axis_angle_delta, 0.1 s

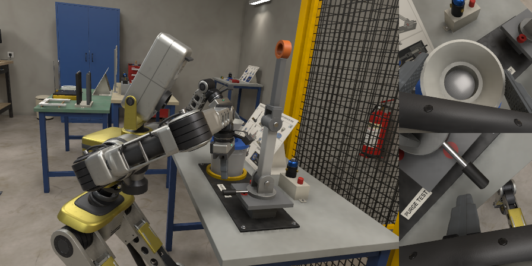R 328 90 136, 12 -1 -99, 4 -100 1, 0. L 260 421 239, 72 -17 -67, -22 -97 0, 102. Base. Camera 552 -816 538, -33 91 -27, 93 36 8

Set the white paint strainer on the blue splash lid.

right position: -0.1 0.6 -0.4; rotation: 0.99 -0.11 0.04 0.4
left position: 0.3 -0.8 0.2; rotation: 0.00 0.01 -1.00 1.2; gripper: 9.2
base: 0.0 0.0 0.0
